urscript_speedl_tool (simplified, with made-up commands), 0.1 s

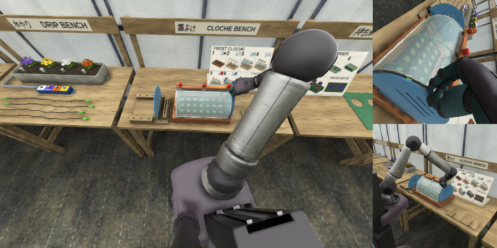R 280 579 540, -1 91 41, -100 0 -2, 0, tips 16 42 123, 24 57 125, 6 56 125, -10 43 56, -22 42 50. Base. Camera 787, 0 86 51, 100 0 0

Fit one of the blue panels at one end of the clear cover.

speedl(in_tool([0.000, 0.000, 0.000, 0.00, 0.00, 0.00]), a=5)
rq_move(255)
set_thumb([0.000, 0.000, 0.000])
set_index([0.000, 0.000, 0.000])
set_middle([0.000, 0.000, 0.000])
set_ring([0.000, 0.000, 0.000])
set_little([0.000, 0.000, 0.000])
set_base([0.000, 0.000, 0.00])
